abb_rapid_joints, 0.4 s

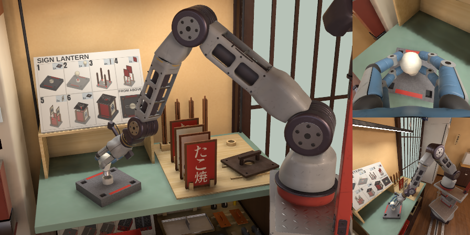R joints 12 46 110 22 -26 79, 924 -182 932, 68 -31 -66, -41 -91 -1, 31, tips 19 -24 146, 18 23 146, -18 24 146, -18 -25 146. Torso joints 483. Base. Camera 371 1147 1621, 20 -91 -36, -98 -20 -3
MoveAbsJ [11.7,46.1,110.5,21.8,-25.9,79.1], vmax, fine, tool0;
g_MoveTo 31.5;
Set_thumb [18.8,-24.2,146.0];
Set_index [18.4,23.2,146.0];
Set_middle [-18.4,23.5,146.3];
Set_ring [-18.4,-25.1,146.3];
Set_torso [482.7];
Set_base [0.0,0.0,0.0];

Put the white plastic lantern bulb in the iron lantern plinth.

MoveAbsJ [12.1,46.8,110.4,20.5,-26.4,80.1], vmax, fine, tool0;
g_MoveTo 16.2;
Set_thumb [18.1,-13.9,142.9];
Set_index [19.4,9.0,141.7];
Set_middle [-17.4,7.3,141.1];
Set_ring [-17.4,-8.0,141.2];
